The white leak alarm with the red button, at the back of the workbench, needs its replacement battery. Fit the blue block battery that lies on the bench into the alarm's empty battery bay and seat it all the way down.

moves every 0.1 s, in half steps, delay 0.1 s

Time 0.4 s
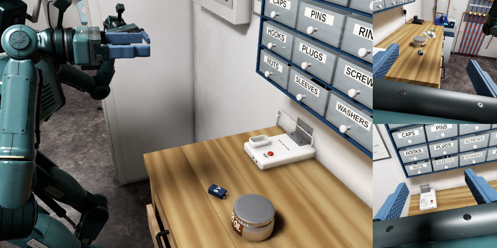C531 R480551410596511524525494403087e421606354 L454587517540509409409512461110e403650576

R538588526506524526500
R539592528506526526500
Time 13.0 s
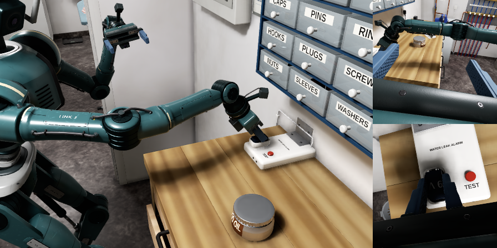C531 R556644468555581519531501405025e462604419 L453587517540509409409513461110e403650577

R500526500
R500510500496498506510
R500506500496498506509
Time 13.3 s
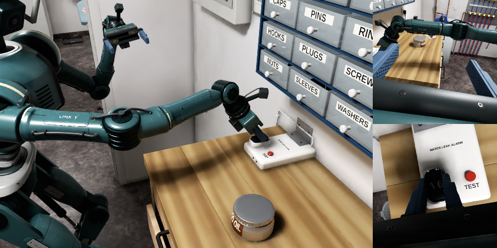C531 R556644468555581519531501405025e462604419 L453587517540509409409512461110e403650577

hold
R498504507499500503500
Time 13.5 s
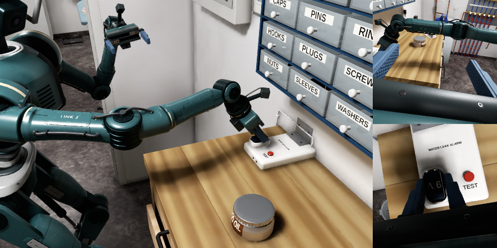C531 R556644467554582518532500405033e462604419 L454587517540509409409512461110e404650577

hold
R501492504
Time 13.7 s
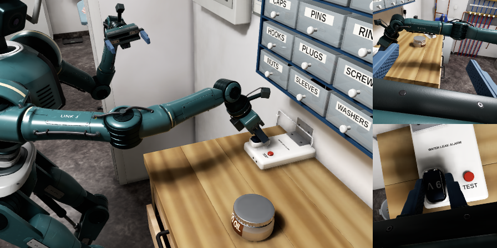C531 R556644467553583518532500405033e462603420 L454587517540509409409512461110e404650577

R503480503
R503482503500500500473
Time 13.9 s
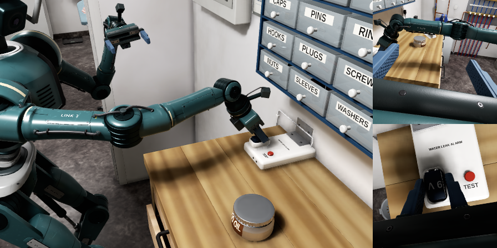C531 R556644468553583518532500405034e462603420 L454587517540509409409512461110e404650577

R500492500
hold
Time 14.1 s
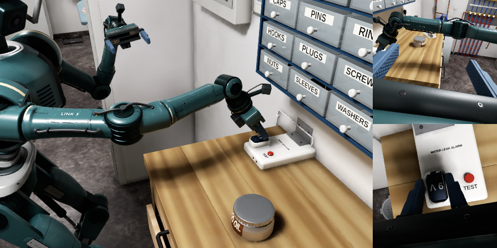C531 R556642468553583518532500405033e462602421 L454587517540509409409512461110e404650577

hold
hold
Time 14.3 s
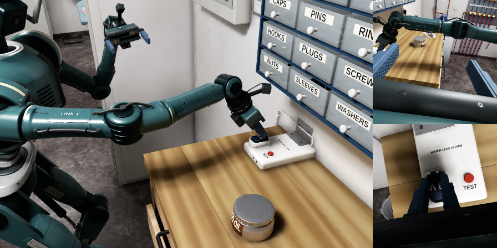C531 R556641468553583518532500405015e462602421 L454587517540509409409512461110e404650577

hold
R500504500
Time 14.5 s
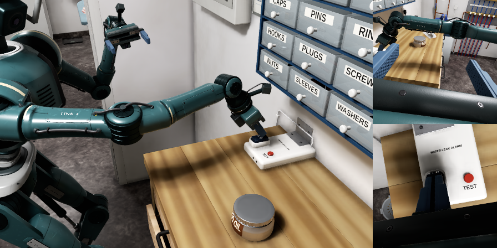C531 R556641468553583518532500405004e462602421 L454587517540509409409512461110e404650577

R500512500
R500518500
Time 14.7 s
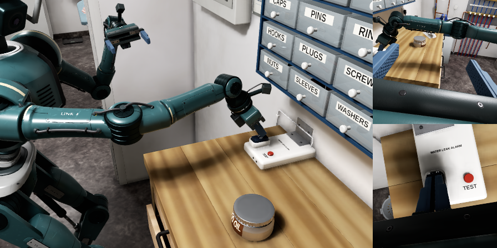C531 R556642468553583518532500405004e462602421 L454587517540509409409512461110e404650577

R500518500
R500526500
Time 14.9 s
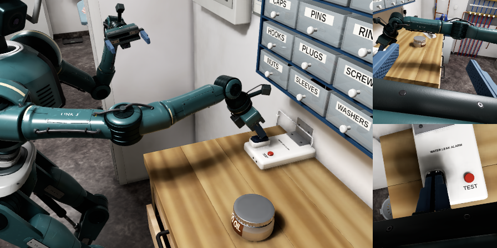C531 R556642468553583518532500405004e462602421 L454587517540509409409512461110e404650577

R500534500
R500540500
